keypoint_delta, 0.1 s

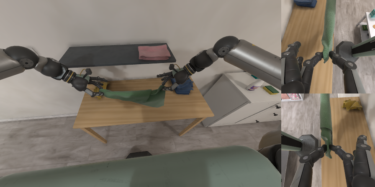R 139 419 374, -64 77 -3, -10 -4 99, 0, tips 0 -10 146, 23 84 143, 0 8 148, -23 78 145. L -227 421 339, 64 77 5, 9 -1 -100, 0, tips 0 10 146, 23 -78 145, 0 -8 148, -23 -78 145. Base. Head -6 52. Camera 765, 0 79 61, 100 0 0

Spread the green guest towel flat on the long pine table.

R501495504499499499500501490t500528484i500504497m500458471r500500500 L500494499500500495499500504t500471483i500500500m500541471r500500500 B500500500 E500499
